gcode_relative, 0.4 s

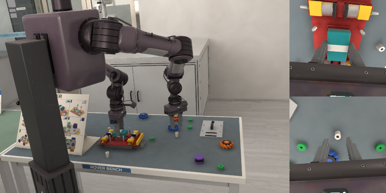R 521 -120 865, 0 0 -100, -97 26 0, 36. L 294 63 872, 0 1 -100, -88 -47 0, 43. Base. Camera -490 -967 1482, 65 69 -32, 70 -71 -9

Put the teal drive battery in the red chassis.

T1 G91 G1 X0.0 Y0.9 Z0.1
T2 G91 G1 X-0.7 Y1.4 Z-1.4 A-0.2 B-0.2 C0.0 S33.5
